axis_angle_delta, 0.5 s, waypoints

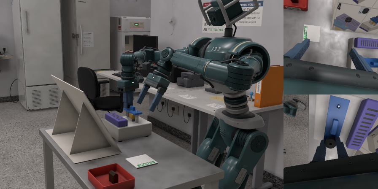R 512 -18 131, 0 -1 -100, 76 65 -1, 26. L 495 225 192, 47 7 -88, 15 -99 1, 110. Base. Camera 820 1393 503, -25 -94 -22, -97 25 1

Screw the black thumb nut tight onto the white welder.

right position: 0.0 0.1 0.0; rotation: 0.01 -0.01 -1.00 63.3; gripper: 1.9
left position: 0.0 0.0 0.0
base: 0.0 0.0 0.0
